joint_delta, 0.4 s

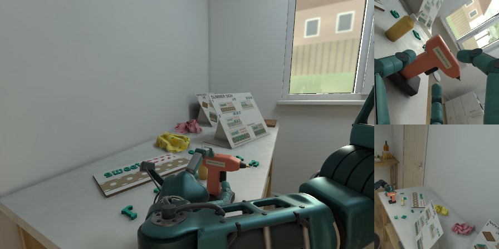R joints -90 18 72 -74 -96 160, 293 287 98, 73 -69 2, -62 -64 45, 71, tips 0 -44 152, 38 22 151, -38 22 152. Torso joints 638. Base. Camera -75 413 287, 96 -20 -19, -21 -98 -3

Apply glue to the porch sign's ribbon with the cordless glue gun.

R552457563499533469499t500500500i500500500m500500500 B500500500
